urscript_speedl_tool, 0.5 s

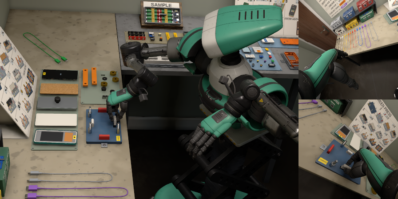R -20 1205 1549, -4 100 0, -100 -4 -8, 0, tips 15 35 125, 16 56 126, 6 45 65, -10 42 58, -22 41 53. L 274 989 1174, -1 100 1, 88 0 47, 96, tips 15 12 123, 21 -106 124, 4 -106 125, -13 -107 122, -28 -104 102. Base. Camera 1247, 6 58 81, 100 -10 0

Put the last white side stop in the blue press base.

speedl(in_tool([-0.002, 0.002, 0.012, 0.22, 0.12, -0.01]), a=5) # right
rq_move(255) # right
set_thumb([0.000, 0.000, 0.000]) # right
set_index([0.000, 0.000, 0.000]) # right
set_middle([0.000, 0.000, 0.000]) # right
set_ring([0.000, 0.000, 0.000]) # right
set_little([0.000, 0.000, 0.000]) # right
speedl(in_tool([0.000, 0.000, 0.000, 0.00, 0.00, 0.00]), a=5) # left
rq_move(0) # left
set_thumb([0.000, 0.000, 0.000]) # left
set_index([0.000, 0.000, 0.000]) # left
set_middle([0.000, 0.000, 0.000]) # left
set_ring([0.000, 0.000, 0.000]) # left
set_little([0.000, 0.000, 0.000]) # left
set_base([0.000, 0.000, 0.000])
